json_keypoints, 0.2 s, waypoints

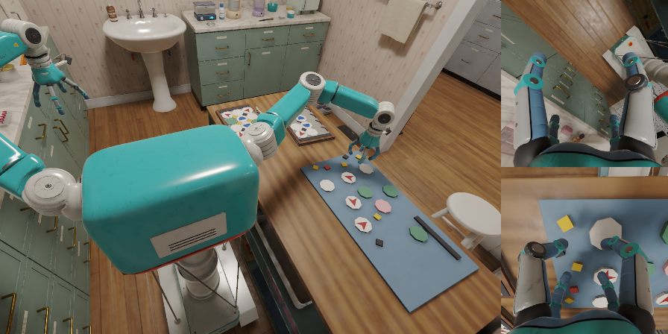R 20 -766 73, -1 0 -100, -70 72 1, 66, tips 0 -40 123, 39 0 123, 0 39 123, -40 0 123. L 498 282 273, 0 0 -100, 0 -100 0, 126, tips 0 73 123, 73 0 123, 0 -73 123, -73 0 123. Base. Camera -433 13 768, 60 -32 -74, -41 -91 6
{"right": {"points": [20.9, -766.6, 193.1, 50.0, -796.8, 72.8, -9.6, -735.4, 73.4], "thumb": [0.0, -39.5, 123.1], "index": [39.2, 0.0, 123.3], "middle": [0.0, 39.5, 123.3], "ring": [-39.7, 0.0, 123.2]}, "left": {"points": [498.7, 282.5, 393.4, 498.5, 209.4, 273.4, 498.5, 355.5, 273.3], "thumb": [0.0, 72.7, 123.1], "index": [72.8, 0.0, 123.1], "middle": [0.0, -72.8, 123.1], "ring": [-72.8, 0.0, 123.1]}, "base": [0.0, 0.0, 0.000]}

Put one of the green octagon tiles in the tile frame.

{"right": {"points": [-31.9, -774.6, 193.4, -2.6, -804.8, 73.2, -62.6, -743.7, 73.7], "thumb": [0.0, -39.7, 123.2], "index": [38.8, 0.0, 123.3], "middle": [0.0, 39.8, 123.3], "ring": [-40.0, 0.0, 123.3]}, "left": {"points": [498.8, 282.4, 393.5, 498.7, 209.4, 273.5, 498.7, 355.5, 273.5]}}
